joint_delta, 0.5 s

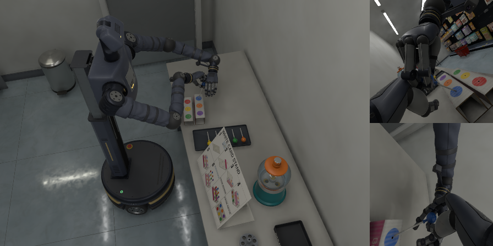R joints 56 -3 -87 89 6 -62 29, 501 212 909, 55 -4 -83, 40 89 23, 16, tips 10 31 124, 24 61 124, 6 62 124, -10 43 56, -22 42 51. L joints 48 39 -59 57 134 -80 -101, 525 180 861, -9 -53 -84, 10 84 -54, 26, tips 15 -27 124, 21 -67 126, 4 -67 125, -13 -68 122, -28 -70 109. Torso joints 728. Base. Camera 539 -1342 2453, -7 63 -78, 100 4 -6

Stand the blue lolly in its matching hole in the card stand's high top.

R428558488566292541598485t503519494i499495498m500493497r500499500l501500501 L496512499531492524510499t500500501i500500500m500500500r500500500l500500500
